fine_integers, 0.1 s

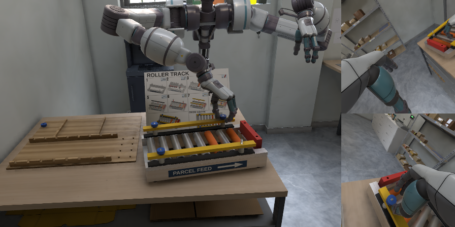R 725 -29 986, 1 5 -100, 75 66 4, 34, tips 20 29 153, 33 84 154, 9 84 154. L 525 377 1180, 0 0 -100, -100 0 0, 119, tips 21 14 152, 30 -130 154, 6 -130 154. Base. Camera 1812 -270 1512, -91 1 -42, 4 100 -5
72514,-2902,98633,-12805,-28590,-774,3447,1976,2938,15313,3336,8410,15429,889,8441,15383,52509,37707,118005,-22209,22199,38,11900,2143,1369,15188,2988,-12962,15359,580,-13014,15447,0,0,0

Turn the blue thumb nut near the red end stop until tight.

69871,-516,98593,-12843,-28619,-767,3488,2118,3037,15320,3350,8494,15435,877,8576,15466,52447,37823,117961,-22218,22214,0,11900,2135,1350,15194,2995,-12958,15361,581,-13009,15449,0,0,0
